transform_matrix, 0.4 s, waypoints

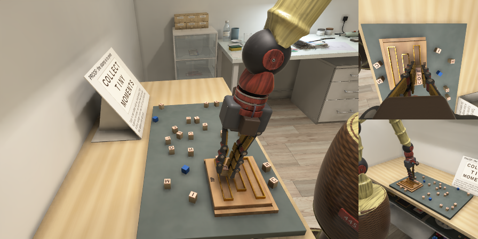R 462 -177 85, 18 -7 -98, 92 -35 19, 15. Camera 703 157 472, -30 -80 -53, -93 38 -5
matrix: 0.354 0.918 0.180 0.462 0.935 -0.347 -0.072 -0.177 -0.004 0.194 -0.981 0.085; gripper: 0.015

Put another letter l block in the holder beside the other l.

matrix: 0.355 0.921 0.161 0.462 0.935 -0.349 -0.065 -0.181 -0.003 0.174 -0.985 0.075; gripper: 0.000
